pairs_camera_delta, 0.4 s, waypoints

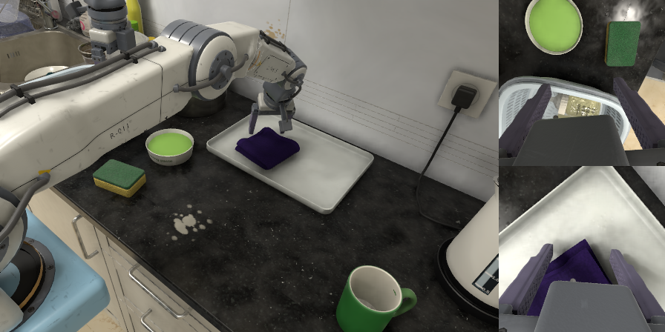R 47 -98 953, -12 42 90, 99 -3 15, 73. L -271 -161 759, -7 77 64, -30 59 -75, 80. Camera 561, 7 -77 -64

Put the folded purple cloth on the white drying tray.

R: position x=+4 y=-22 z=-47 rotation rx=-0.2 ry=+0.0 rz=+0.0 grip=+3 | L: position x=+0 y=+0 z=+0
